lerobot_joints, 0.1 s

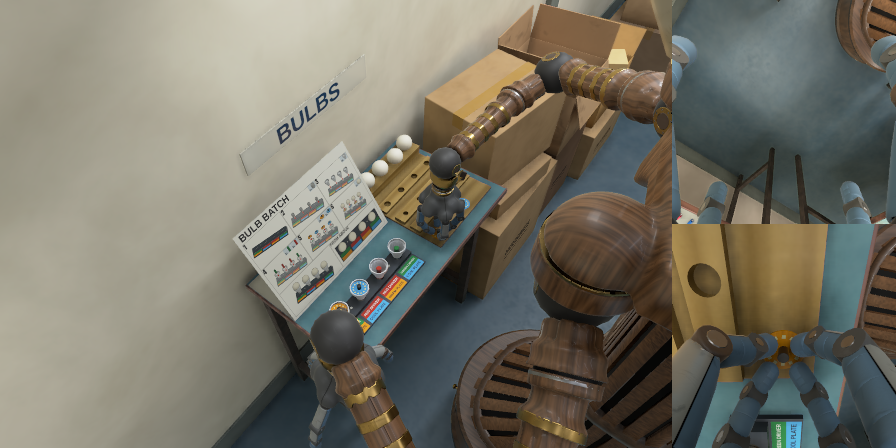R joints 39 70 -110 117 63 -83 -53, 514 -67 24, 0 0 -100, -72 69 0, 24, tips 0 -22 179, 22 0 179, 0 21 179, -21 0 179. L joints -66 -66 102 139 82 -116 111, 318 538 262, 0 0 -100, 0 -100 0, 195, tips 0 110 179, 110 0 179, 0 -110 179, -110 0 179. Torso joints 356. Base. Camera 52 723 1219, 48 -40 -78, -74 -66 -11
{"right_j1.pos": 38.7, "right_j2.pos": 69.6, "right_j3.pos": -109.5, "right_j4.pos": 116.8, "right_j5.pos": 62.8, "right_j6.pos": -82.8, "right_j7.pos": -52.9, "right_grip.pos": 12, "right_thumb_x.pos": 0.0, "right_thumb_y.pos": -22.2, "right_thumb_z.pos": 178.6, "right_index_x.pos": 21.8, "right_index_y.pos": 0.3, "right_index_z.pos": 178.9, "right_middle_x.pos": 0.0, "right_middle_y.pos": 21.3, "right_middle_z.pos": 179.2, "right_ring_x.pos": -21.0, "right_ring_y.pos": -0.1, "right_ring_z.pos": 179.3, "left_j1.pos": -66.3, "left_j2.pos": -66.0, "left_j3.pos": 102.2, "left_j4.pos": 139.3, "left_j5.pos": 82.4, "left_j6.pos": -115.7, "left_j7.pos": 111.3, "left_grip.pos": 100, "left_thumb_x.pos": 0.0, "left_thumb_y.pos": 109.8, "left_thumb_z.pos": 178.8, "left_index_x.pos": 109.8, "left_index_y.pos": 0.0, "left_index_z.pos": 178.8, "left_middle_x.pos": 0.0, "left_middle_y.pos": -109.8, "left_middle_z.pos": 178.8, "left_ring_x.pos": -109.8, "left_ring_y.pos": 0.0, "left_ring_z.pos": 178.8, "t1.pos": 355.9, "forward.pos": 0.0, "left.pos": 0.0, "turn_left.pos": 0.0}

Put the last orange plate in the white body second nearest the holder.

{"right_j1.pos": 38.8, "right_j2.pos": 69.4, "right_j3.pos": -109.8, "right_j4.pos": 116.6, "right_j5.pos": 62.4, "right_j6.pos": -82.6, "right_j7.pos": -52.9, "right_grip.pos": 8, "right_thumb_x.pos": 0.0, "right_thumb_y.pos": -18.2, "right_thumb_z.pos": 178.6, "right_index_x.pos": 16.8, "right_index_y.pos": 0.3, "right_index_z.pos": 178.9, "right_middle_x.pos": 0.0, "right_middle_y.pos": 15.3, "right_middle_z.pos": 179.2, "right_ring_x.pos": -15.0, "right_ring_y.pos": -0.1, "right_ring_z.pos": 179.3, "left_j1.pos": -66.3, "left_j2.pos": -66.0, "left_j3.pos": 102.2, "left_j4.pos": 139.3, "left_j5.pos": 82.4, "left_j6.pos": -115.7, "left_j7.pos": 111.3, "left_grip.pos": 100, "left_thumb_x.pos": 0.0, "left_thumb_y.pos": 109.8, "left_thumb_z.pos": 178.8, "left_index_x.pos": 109.8, "left_index_y.pos": 0.0, "left_index_z.pos": 178.8, "left_middle_x.pos": 0.0, "left_middle_y.pos": -109.8, "left_middle_z.pos": 178.8, "left_ring_x.pos": -109.8, "left_ring_y.pos": 0.0, "left_ring_z.pos": 178.8, "t1.pos": 356.0, "forward.pos": 0.0, "left.pos": 0.1, "turn_left.pos": 0.0}
